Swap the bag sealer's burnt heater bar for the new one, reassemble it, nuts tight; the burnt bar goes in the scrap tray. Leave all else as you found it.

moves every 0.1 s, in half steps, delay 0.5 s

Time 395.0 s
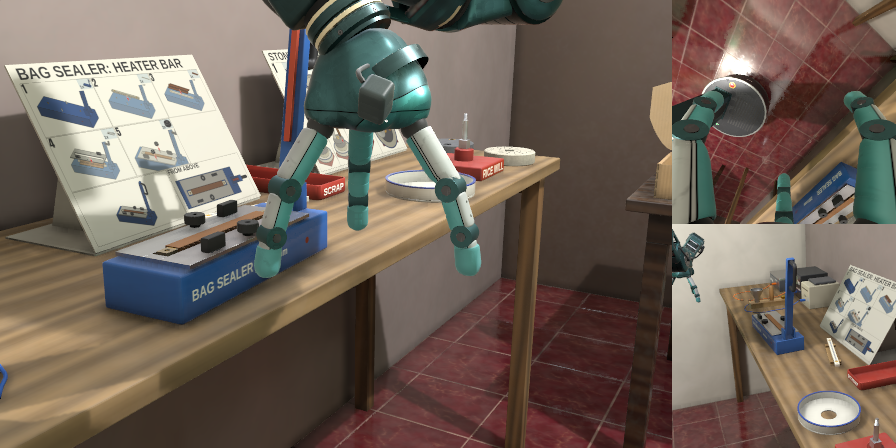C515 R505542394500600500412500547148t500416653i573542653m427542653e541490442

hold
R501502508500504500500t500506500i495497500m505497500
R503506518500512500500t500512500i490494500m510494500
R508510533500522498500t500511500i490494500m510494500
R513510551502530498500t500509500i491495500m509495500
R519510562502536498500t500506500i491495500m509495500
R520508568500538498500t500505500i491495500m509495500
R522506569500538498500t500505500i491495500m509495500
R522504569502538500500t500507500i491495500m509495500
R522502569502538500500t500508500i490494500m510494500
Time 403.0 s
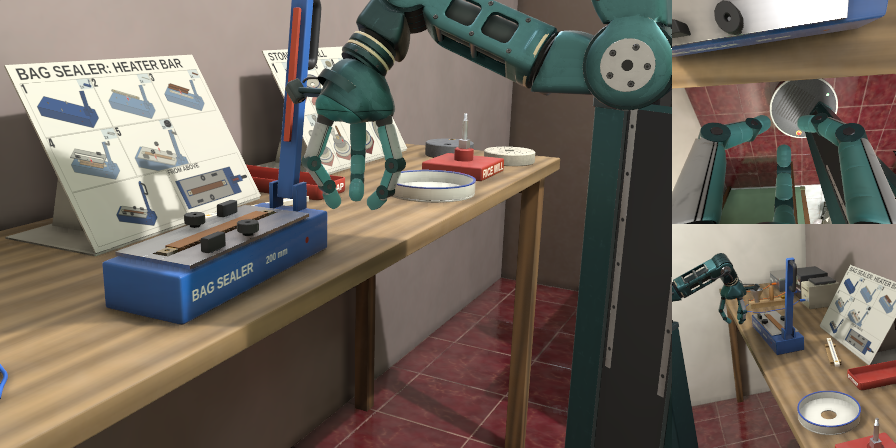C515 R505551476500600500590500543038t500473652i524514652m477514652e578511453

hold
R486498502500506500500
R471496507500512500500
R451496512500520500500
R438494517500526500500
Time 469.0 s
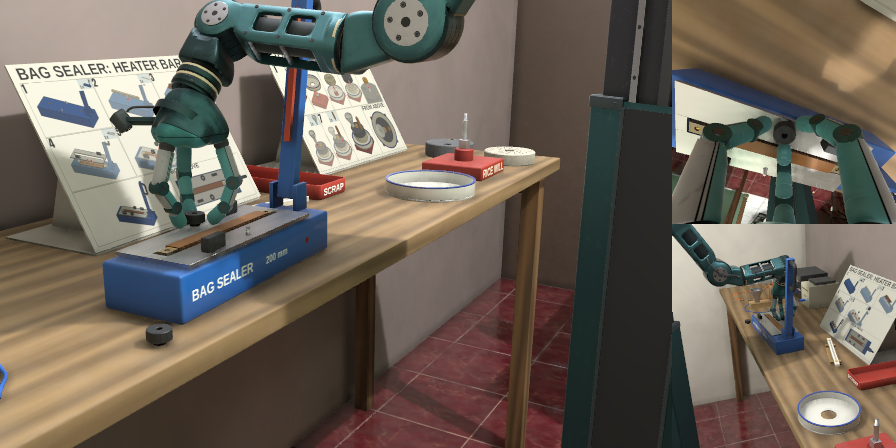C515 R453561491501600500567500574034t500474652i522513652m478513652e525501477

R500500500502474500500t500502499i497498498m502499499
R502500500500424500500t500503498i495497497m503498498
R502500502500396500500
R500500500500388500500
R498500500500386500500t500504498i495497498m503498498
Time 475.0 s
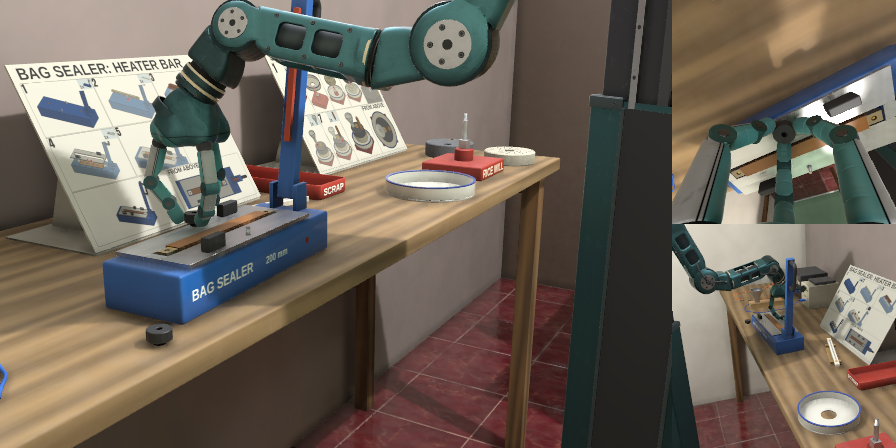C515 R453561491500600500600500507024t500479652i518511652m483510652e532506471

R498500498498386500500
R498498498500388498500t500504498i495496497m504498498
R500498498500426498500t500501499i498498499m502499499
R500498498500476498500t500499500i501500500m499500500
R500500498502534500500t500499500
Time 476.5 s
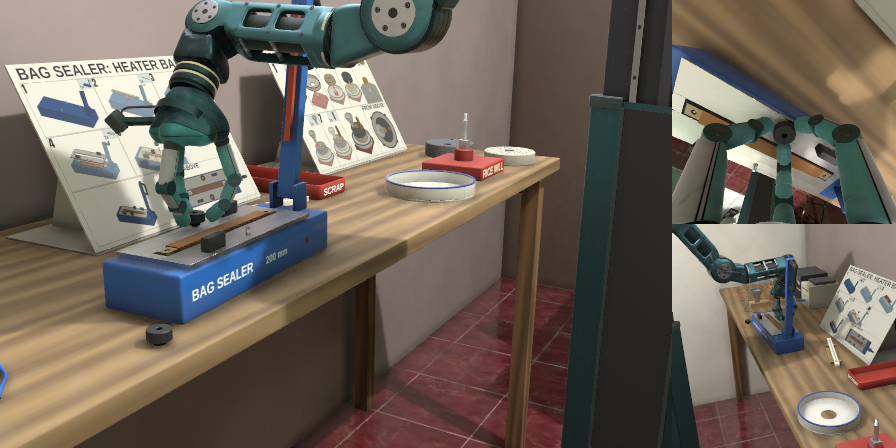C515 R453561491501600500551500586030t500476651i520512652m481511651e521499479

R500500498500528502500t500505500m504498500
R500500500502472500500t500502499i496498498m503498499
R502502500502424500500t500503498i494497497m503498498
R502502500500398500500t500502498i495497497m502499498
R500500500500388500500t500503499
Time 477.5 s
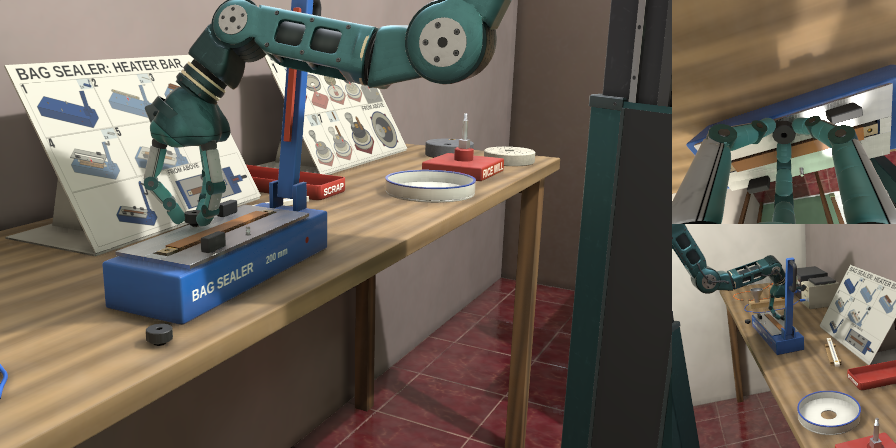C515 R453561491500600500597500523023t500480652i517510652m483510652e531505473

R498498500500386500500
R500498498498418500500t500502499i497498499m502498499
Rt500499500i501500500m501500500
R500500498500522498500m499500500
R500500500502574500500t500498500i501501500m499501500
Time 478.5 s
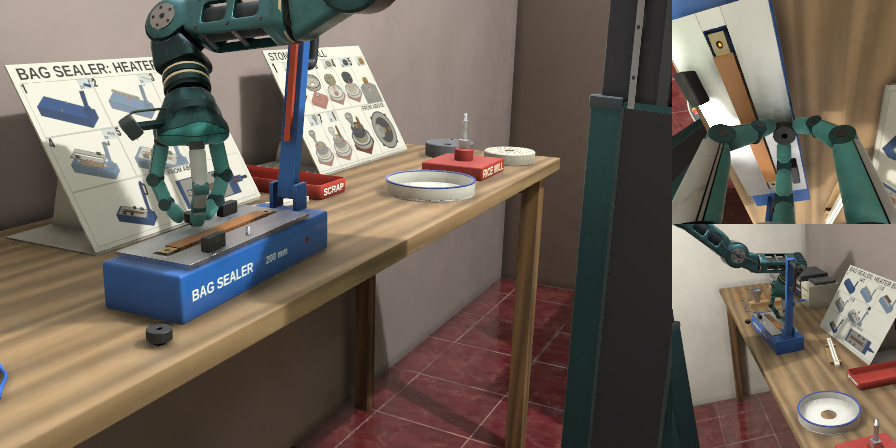C515 R453561491500600499471501596025t500480652i518510652m482510652e507487484

R502500500500614502500i499500500m500500501
R502500500500614502500t500504500i496498500m503498500
R500500498502610500500t500503501m504498500
R498500498502584502500t500503501i496498500m505497500
Rt500504500i496498500
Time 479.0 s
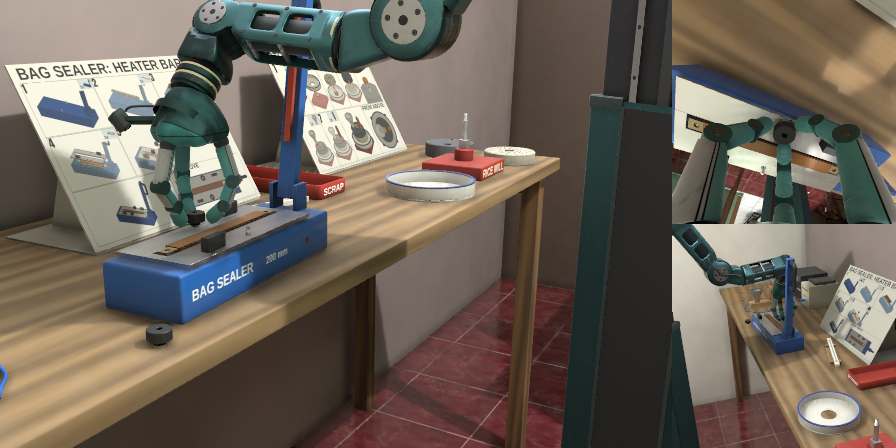C515 R453561491501600500564500577032t500476652i521512652m480512652e524501478

R500500500500484500500t500502499i497498499m502499499
R500500500500432498500t500504498i493496497m505497497
R500502502500400500500t500505497i492495495m507496496
R500500500500388500500t500505498i493496496m505497497
R498500500500388500500t500505498m506497497
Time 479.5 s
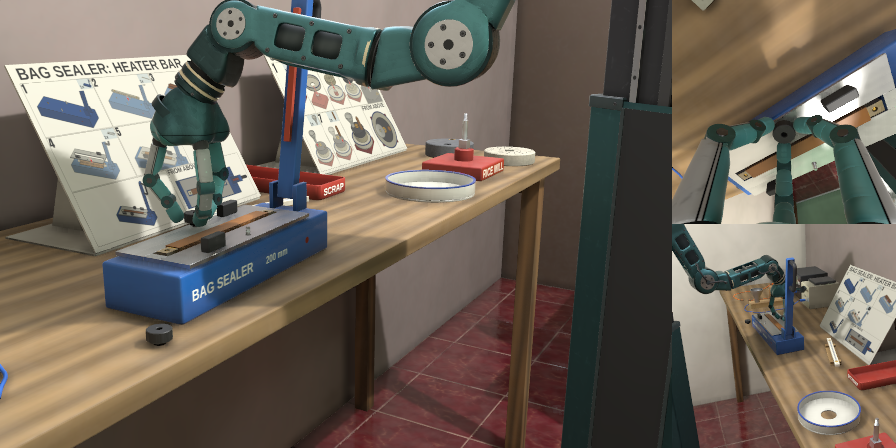C515 R453561491500600500600500491026t500478653i519511653m482510652e533506470

R498500500500386500500
R498498500498386500500i493496497
R498498500498386498500
R498500500500384498500
R498500498500384498500
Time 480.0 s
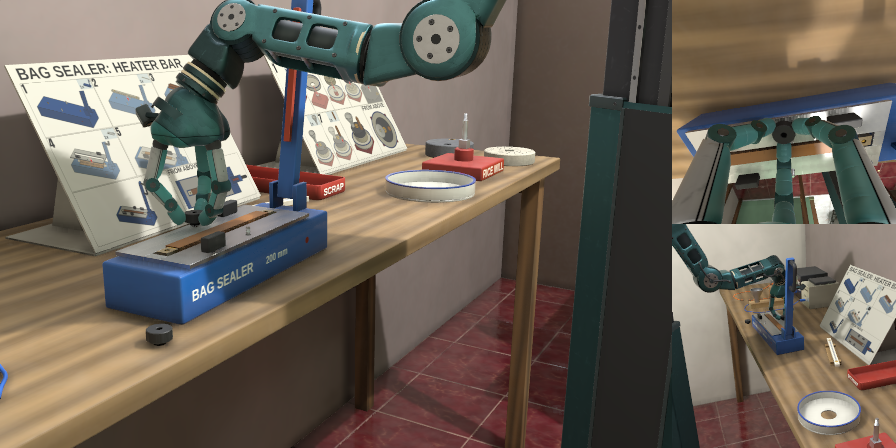C515 R453561491500600501588499548023t500479652i517510652m484509652e530504474

R500498498500406498500
R499498496500450498500
R499498496500484498500
hold
hold
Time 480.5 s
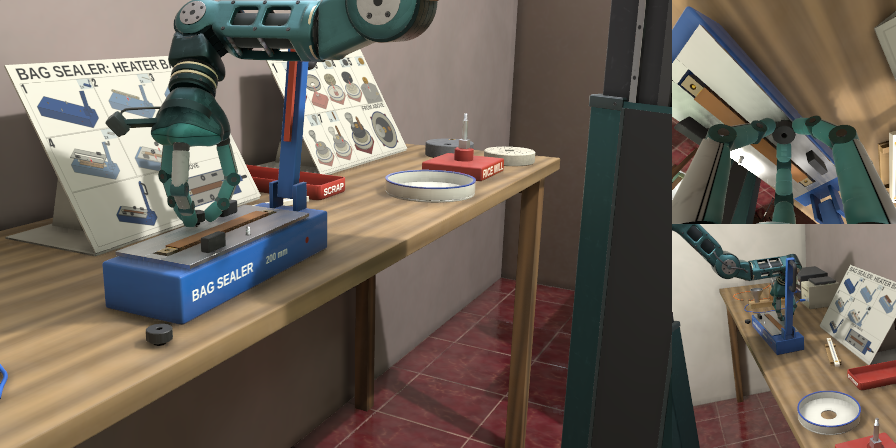C515 R453561492500600500515500599023t500480652i517510652m484509651e514493482

R500500498500500500500
hold
hold
hold
R500500498502504500500t500502499i495498498m505497498
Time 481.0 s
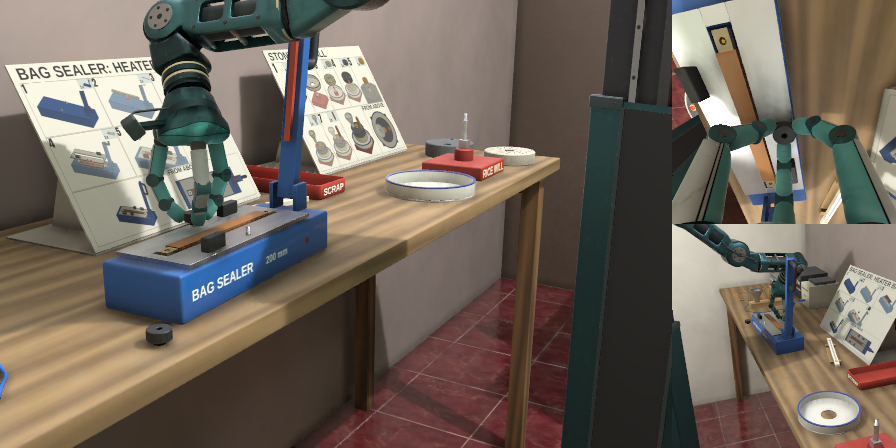C515 R453561491500600499461501592023t500480652i517510652m483510652e505486484

R500500498502514500500t500501500i499499500m501499500
R500500498502552500500t500499500i501500500m499500500
R500500500502590500500t500499500i501501500m499501500
R502500500500610500500t500498500i502501500m499501500
R502500500500614500500t500497500i503502500m498501500
R502500500500614500500t500497500m498501499
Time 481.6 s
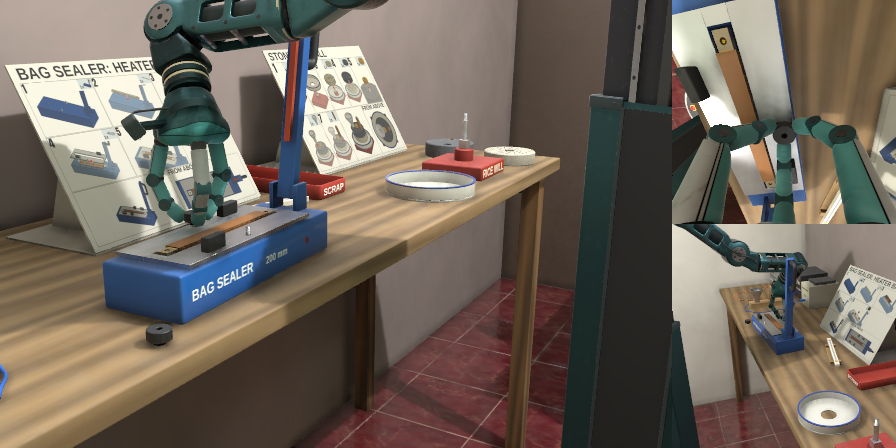C515 R453561491500600499462501592023t500480652i517510652m483510652e505486484

R502500498500614500500t500497500i503502500m497501500
R502502498500614502500
R500502498500614502500t500502501i498499501m501499501
R500500500502612500500t500504500i496498500m504498500
R500500500502604500500t500504500
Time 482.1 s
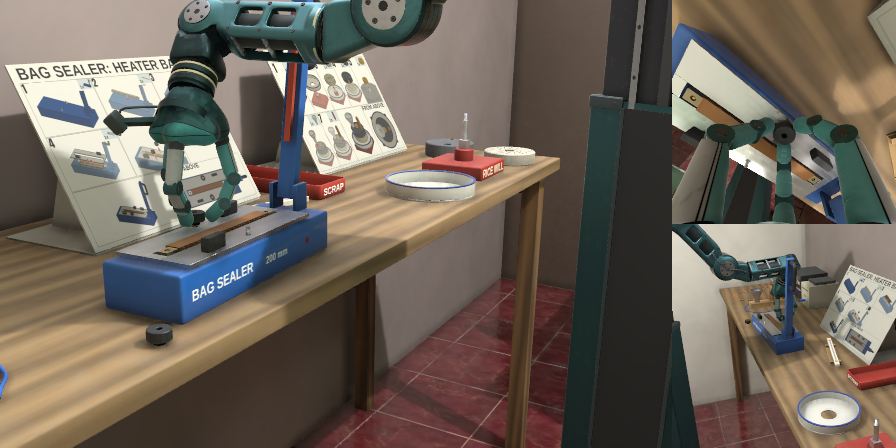C515 R453561491500600500536500593028t500478652i519511652m481511652e519497480

R498500500502566502500t500505500i495497500m505497500
R500500498502518502500t500503499i496498498m503498498
R502500500500462500500t500505498i493496497m506496497
R502502500500418498500i493496496
R500500500500394500500t500506498i492495497m506497498
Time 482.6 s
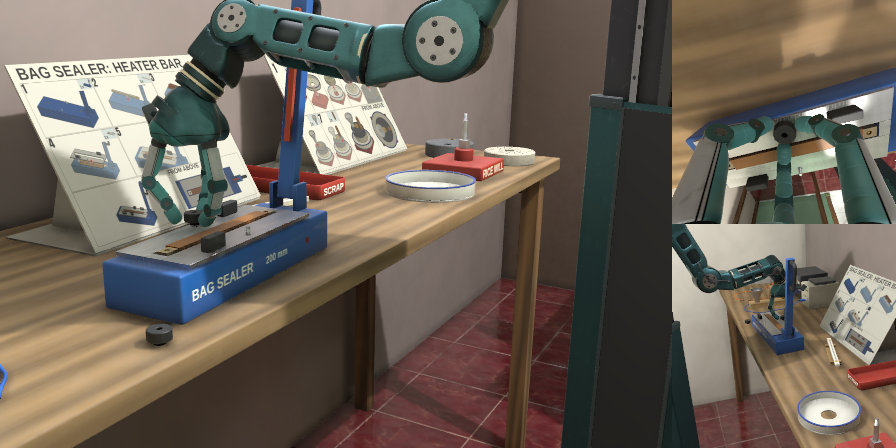C515 R453561491501600499599499516030t500477652i520512653m480512653e532506472

R500500500500386500500t500507497i492495496m507496497
R500500500500386500500
R498500500500386500500
R498500500498386500500
R498500500498386498500
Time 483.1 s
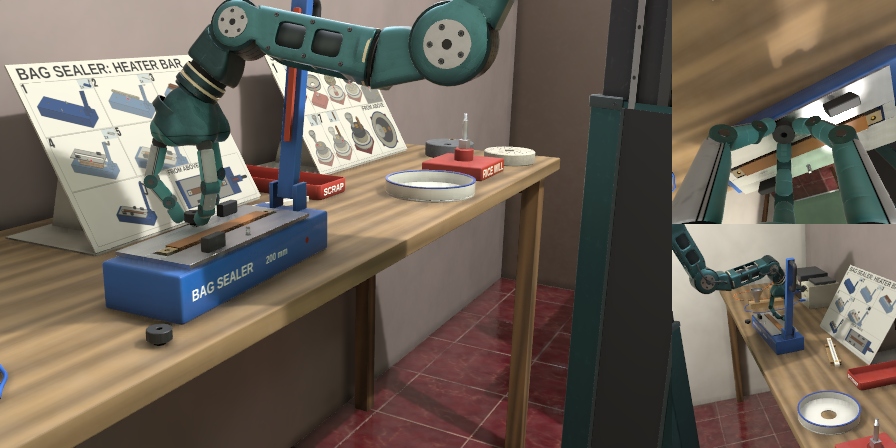C515 R453561491500600500599500517023t500480652i517510652m484509651e532506472

R498500500500386498500
R498500498500390500500t500505498i493496497m505497498
R500498498500426500500t500502499i497498499m502499499
R500498498500474500500t500499500i501500500m501500500
R500500498502534500500i501501500m500500499
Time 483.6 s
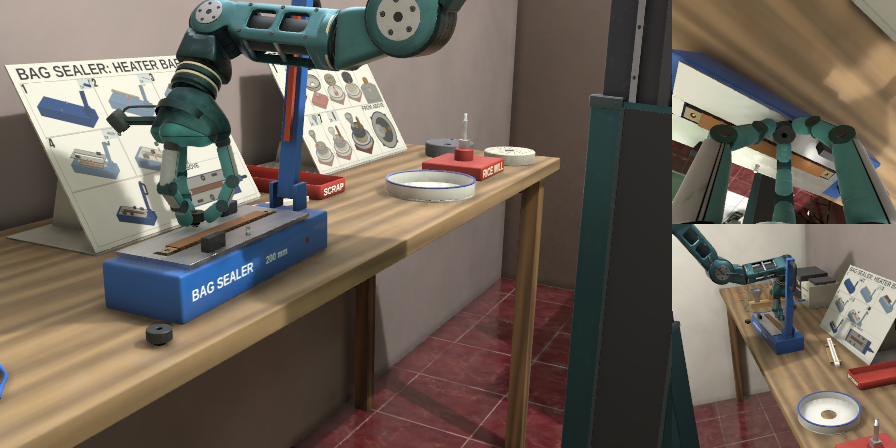C515 R453561491500600500536500593022t500481652i517510652m484509651e519498480

R500500500502584500500t500498500i502501500m499500500
R502502500500608500500t500497500i502501500m499501499
R500502500500614500500t500496500i503502500m498501500
R500500500500614500500m498501500
R500500500500614500500t500498500m497501500
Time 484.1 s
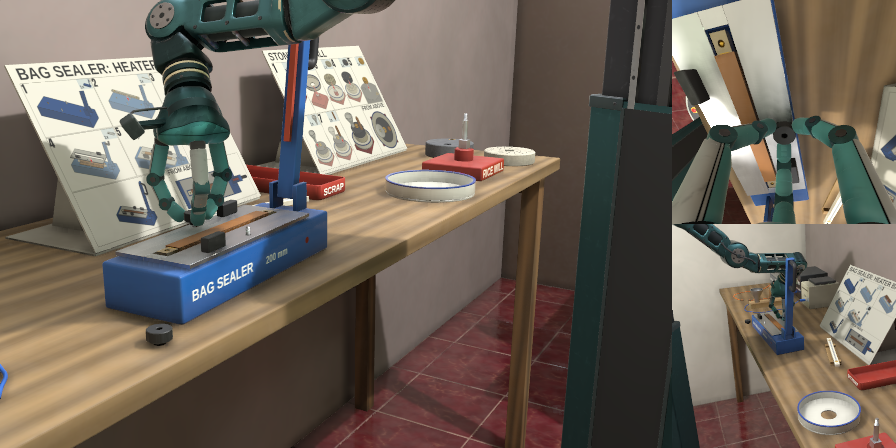C515 R453561491500600499464501593023t500481652i517510652m483510652e506487484

R502500500500614502500i502501500
R502500500500612502500t500501501i499500501m500500501
R502500500502612500500t500504501i496498501m503499501
R500500498502608500500i496498500
R498500498502574502500t500506500i495497500m504497500
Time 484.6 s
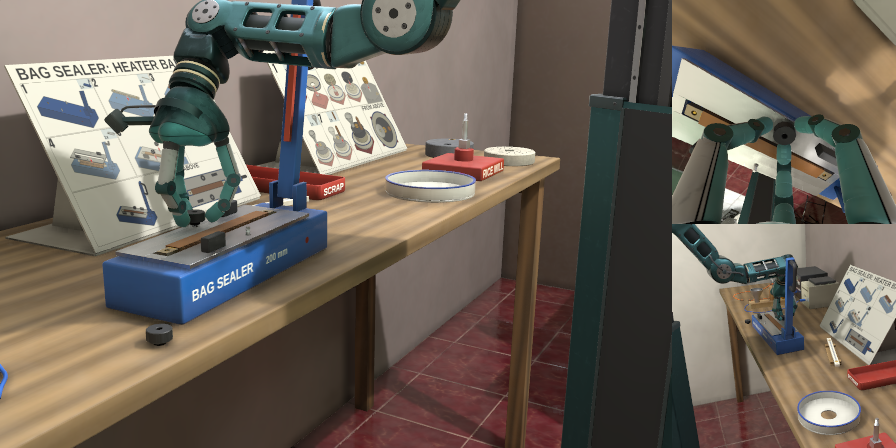C515 R453561491501600500551500586031t500476652i521512652m480511652e522499479

R498500500502528502500t500503499i497498499m503499499
R500500500502472500500t500505497i493496496m506496497
R502502500500424500500i493496496
R502500500500398500500t500505498i493496497
R500500500500388500500t500506498
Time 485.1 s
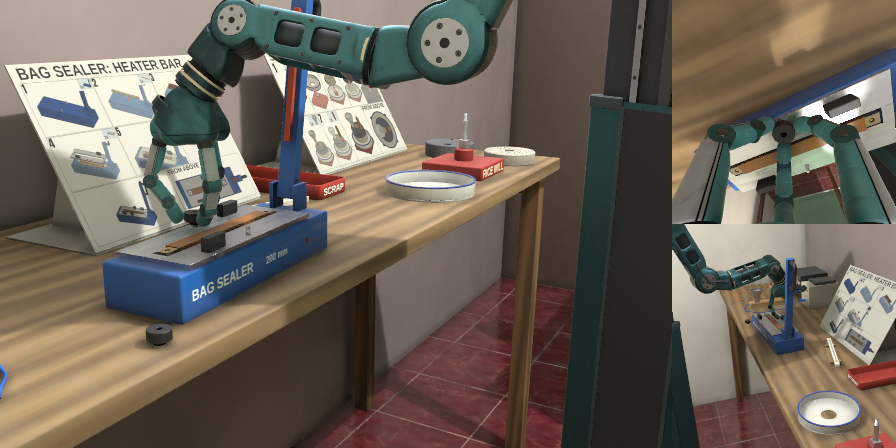C515 R453560491501600499600499501028t500478653i519511653m481511653e533506471

R500500500500386500500i492495497m505497498
R500500500498386500500t500507497i491495496m506496497
R498500500500386498500t500506498
R498500500500386498500
R498498500500386500500
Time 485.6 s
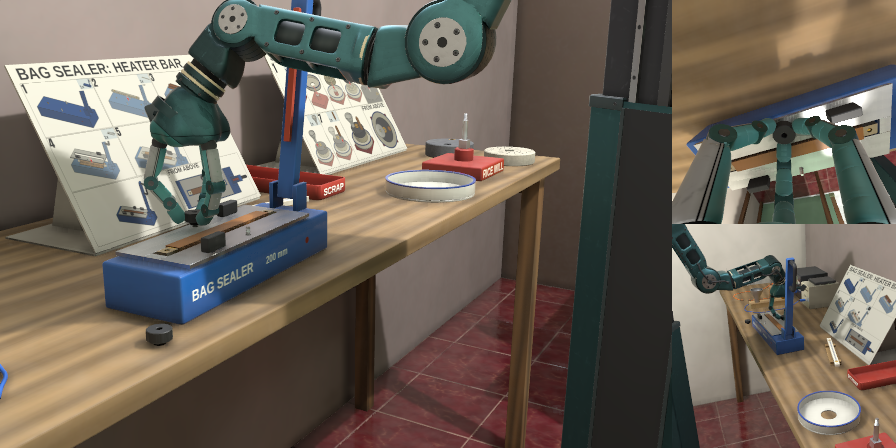C515 R453561491500600500595500532022t500480652i517510652m484509651e531505473

R498498500500386500500
R500498498500416498500t500503499i496498498m503498499
R500498498500464498500t500500499i501500500m501500500
R498500498500524500500t500499500m499500500
R500500500502576500500t500498500i501501500m499501500
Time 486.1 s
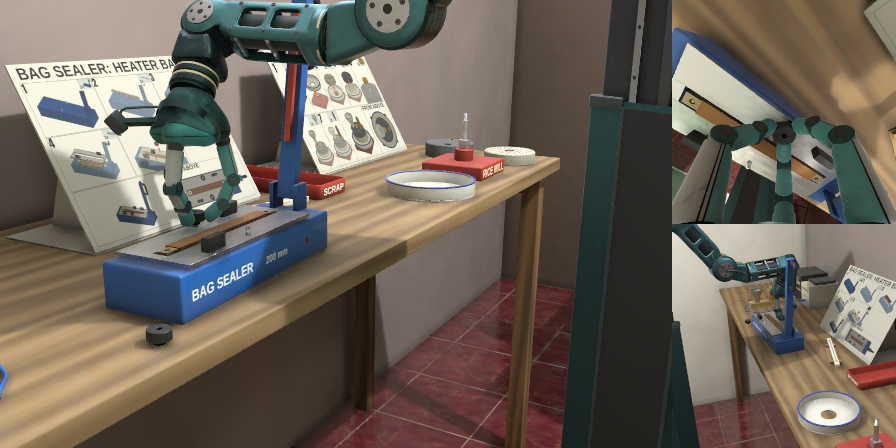C515 R453561491500600501530499595022t500481652i517510652m484509651e516495481

R502500500502604500500t500497500i502501500m499501499
R502500500500614500500t500496500i503502500m498501499
R500502500500616502500i504502500m497501500
R500502500500614502500t500497500
R500500500500614502500m498501501
